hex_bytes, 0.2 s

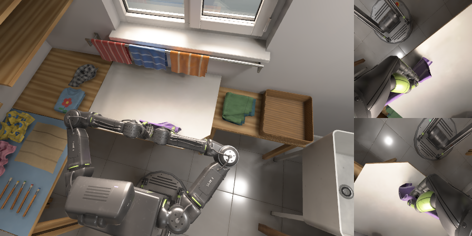R -79 915 315, 20 56 80, -15 83 -54, 0, tips 13 37 125, 20 51 126, 3 49 125, -13 47 122, -28 49 109. L -240 917 353, 21 58 79, 15 -82 56, 0, tips 14 -40 125, 22 -49 125, 2 -48 126, -13 -47 122, -28 -49 109. Base. Camera 1887, -6 92 39, 100 7 0

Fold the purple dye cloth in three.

7FF6F67A787B7F180DFFF8008008008008008008008008008008008008008008008009117937857FD7FBFED800800800800800800800800800800800800800800800800800800
